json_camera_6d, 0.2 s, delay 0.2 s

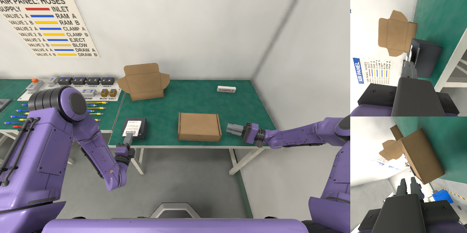R 282 59 705, -90 -23 36, 1 83 55, 14. L -231 100 687, 3 -69 72, 0 72 69, 0. Base. Head 0 52. Camera 699, 0 -62 -79
{"right": {"position": [0.282, 0.059, 0.705], "rotation": [0.430, -0.504, 0.749, 0.011, 0.832, 0.554], "gripper": 0.014}, "left": {"position": [-0.231, 0.100, 0.687], "rotation": [1.000, 0.017, -0.020, 0.001, 0.722, 0.692], "gripper": 0.000}, "base": [0.000, 0.000, 0.000], "head": [-0.001, 0.906]}

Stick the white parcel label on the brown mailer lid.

{"right": {"position": [0.282, 0.060, 0.704], "rotation": [0.430, -0.504, 0.749, 0.011, 0.832, 0.554], "gripper": 0.014}, "left": {"position": [-0.231, 0.082, 0.662], "rotation": [1.000, 0.022, -0.013, -0.008, 0.765, 0.644], "gripper": 0.000}, "base": [0.000, 0.000, 0.000], "head": [-0.002, 0.904]}
